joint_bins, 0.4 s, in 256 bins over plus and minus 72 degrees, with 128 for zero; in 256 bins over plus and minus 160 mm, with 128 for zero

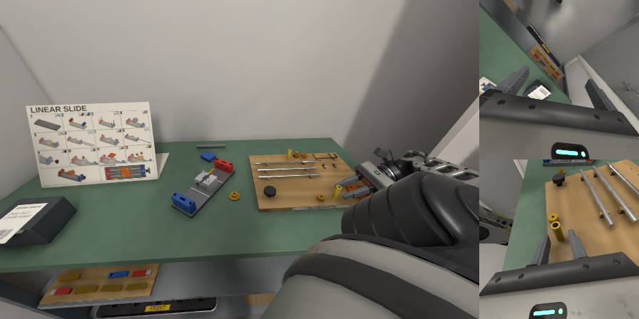R joints 110 130 -119 70 -41 95 -112, 141 -560 50, 55 67 -50, 77 -63 0, 36. L joints -35 134 52 96 125 -93 38, 420 262 301, 0 0 -100, 0 100 0, 110. Torso joints 436. Base. Head -43 36. Camera 104 -60 445, 59 -55 -59, -68 -73 0

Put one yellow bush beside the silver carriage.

131 128 123 129 127 124 127 83 128 128 128 128 128 128 128 255 128 128 128 128 128 128
